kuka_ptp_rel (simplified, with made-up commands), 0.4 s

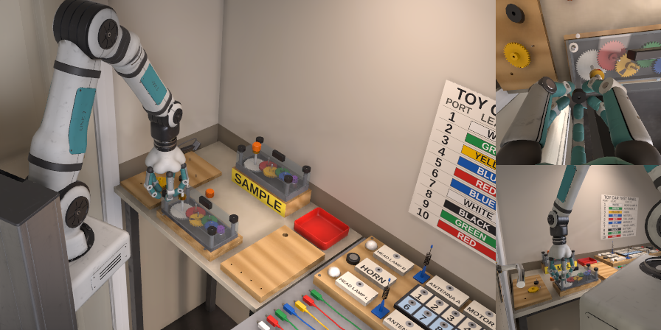R joints 0 18 128 0 35 169, 466 1 895, 0 0 -100, -98 -19 0, 31, tips 0 -24 147, 23 -7 147, 14 19 147, -13 19 146, -23 -7 147. Torso joints 667. Base. Camera -640 -737 1928, 75 34 -58, 45 -89 7

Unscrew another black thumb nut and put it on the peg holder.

PTP_REL {A1 0.18, A2 -0.04, A3 0.36, A4 0.00, A5 -0.74, A6 -3.36}
GRIP(7.1)
SET_thumb({thumb_x 0.0, thumb_y 7.0, thumb_z 0.1})
SET_index({index_x -7.6, index_y 2.5, index_z 0.1})
SET_middle({middle_x -4.9, middle_y -6.7, middle_z 0.2})
SET_ring({ring_x 3.5, ring_y -6.0, ring_z 0.9})
SET_little({little_x 7.1, little_y 2.7, little_z 0.6})
